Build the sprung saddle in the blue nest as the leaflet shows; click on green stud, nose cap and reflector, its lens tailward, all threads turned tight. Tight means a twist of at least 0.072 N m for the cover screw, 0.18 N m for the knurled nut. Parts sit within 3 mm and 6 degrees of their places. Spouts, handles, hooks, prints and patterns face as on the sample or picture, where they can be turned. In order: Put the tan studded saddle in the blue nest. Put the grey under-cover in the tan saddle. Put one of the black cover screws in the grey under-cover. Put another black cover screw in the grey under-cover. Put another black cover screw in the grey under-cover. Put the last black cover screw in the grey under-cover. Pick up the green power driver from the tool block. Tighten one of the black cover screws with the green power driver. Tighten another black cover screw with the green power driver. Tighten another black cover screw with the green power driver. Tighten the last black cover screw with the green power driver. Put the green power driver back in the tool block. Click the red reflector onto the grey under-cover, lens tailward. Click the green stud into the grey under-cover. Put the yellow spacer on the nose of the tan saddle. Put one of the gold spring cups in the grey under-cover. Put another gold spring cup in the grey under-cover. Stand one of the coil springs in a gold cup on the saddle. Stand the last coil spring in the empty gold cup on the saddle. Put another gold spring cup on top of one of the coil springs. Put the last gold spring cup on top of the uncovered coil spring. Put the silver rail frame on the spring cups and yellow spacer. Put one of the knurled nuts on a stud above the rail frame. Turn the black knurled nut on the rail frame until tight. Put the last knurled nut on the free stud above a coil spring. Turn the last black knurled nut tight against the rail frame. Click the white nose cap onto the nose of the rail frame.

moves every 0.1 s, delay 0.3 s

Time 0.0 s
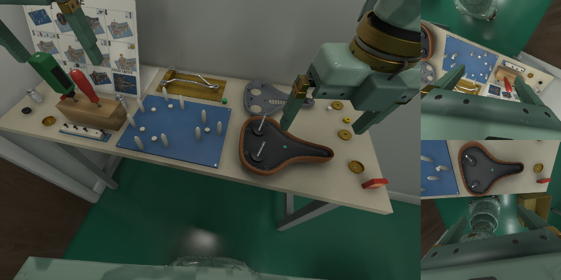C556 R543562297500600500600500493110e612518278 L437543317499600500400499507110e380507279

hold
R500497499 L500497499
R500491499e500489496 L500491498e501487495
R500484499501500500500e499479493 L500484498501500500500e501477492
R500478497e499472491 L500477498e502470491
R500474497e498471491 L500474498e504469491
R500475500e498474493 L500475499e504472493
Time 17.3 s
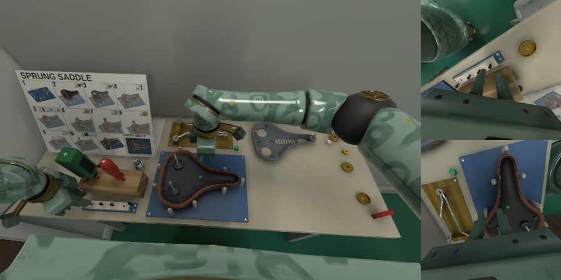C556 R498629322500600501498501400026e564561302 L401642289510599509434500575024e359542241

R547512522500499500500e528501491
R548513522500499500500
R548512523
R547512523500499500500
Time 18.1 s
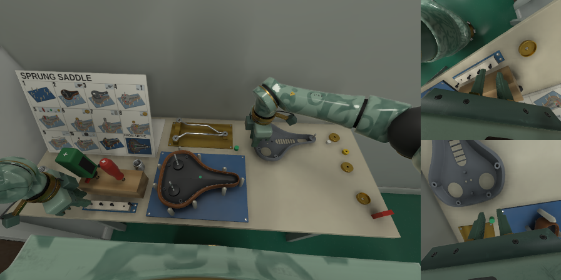C556 R539640342500600500502500400026e589562295 L401642289510599509434500575024e359542242

R524506511
R514503507
R509502504
R506501503500499500500
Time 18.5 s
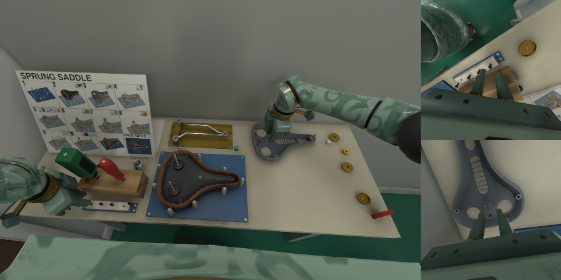C556 R556645350500600500503500400026e592563293 L401642289510599509434500575024e359542242

R504500502
hold
hold
hold
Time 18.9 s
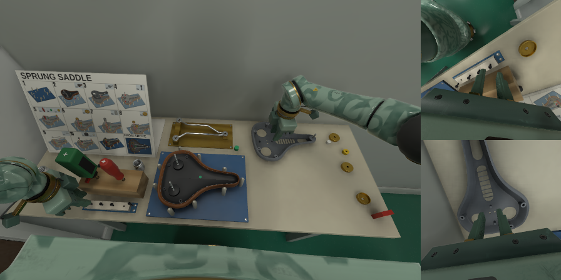C556 R560646352500600500504500400026e592563293 L401642289510599509434500575024e359542242

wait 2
R501506499
R501512499
R501516499500501500500
R501517499
R501514499
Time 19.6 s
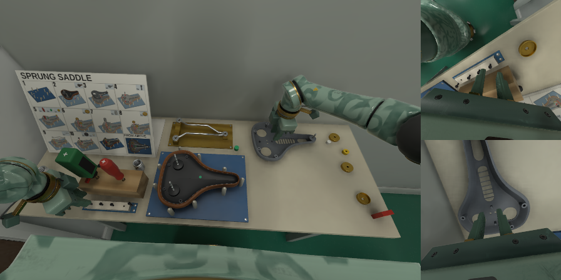C556 R560647352500600500504500400026e592564293 L401642289510599509434500575024e359542242

R500510499
R500506500
R500503500
hold
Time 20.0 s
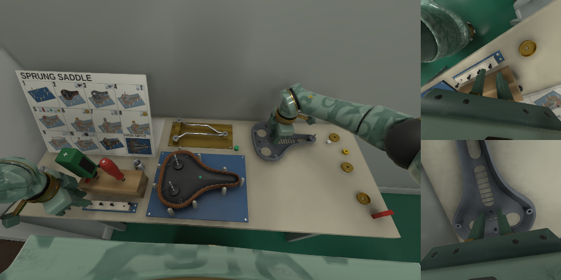C556 R561654351500600500503500400026e589568292 L401642289510599509434500575024e359542242

hold
hold
R500500500500500500474
hold
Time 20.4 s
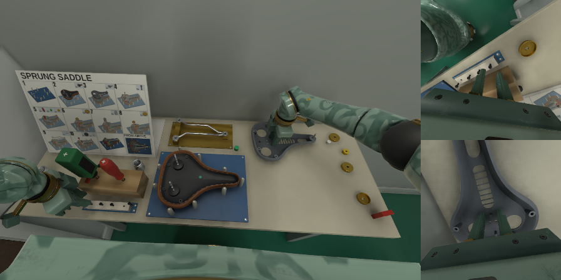C556 R560656351500600500503500400026e588569292 L401642289510599509434500575024e359542242

hold
hold
R500496499
R500488499
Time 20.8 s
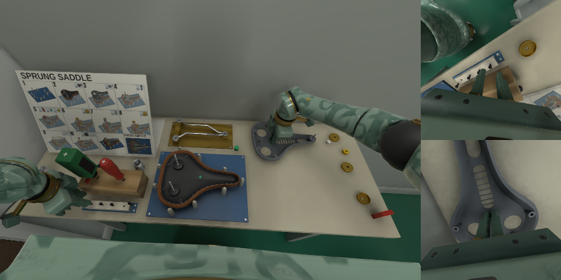C556 R560656352500600500503500400006e588569292 L401642289510599509434500575024e359542242

R494478497
R483470491500501500500
R471470484
R462477479500501500500
R456483476499501500500e495498503
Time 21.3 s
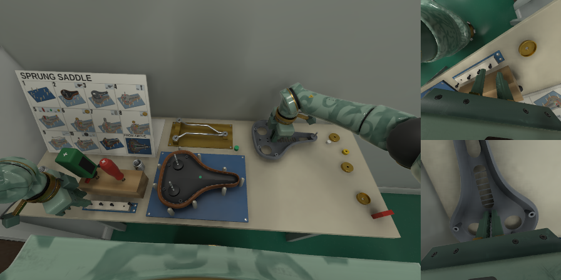C556 R559651351500600500503500400006e591566292 L401642289510599509434500575024e359542242

R455485475499501500500
R455485476
R454484476500501500500
R455484476500502500500
